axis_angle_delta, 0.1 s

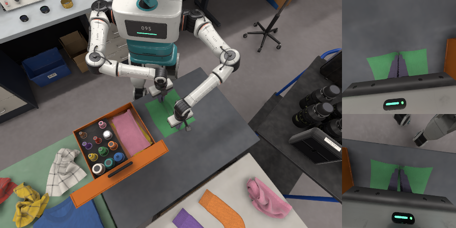R 360 92 863, 0 0 -100, -57 82 0, 8. L 525 207 864, 1 0 -100, 57 -82 0, 2. Base. Camera 863 147 1849, -39 1 -92, -8 100 5

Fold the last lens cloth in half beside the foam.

right position: 0.0 0.0 0.1; gripper: 0.8
left position: 0.0 0.1 0.1; rotation: 0.67 0.65 0.37 0.2; gripper: 0.0
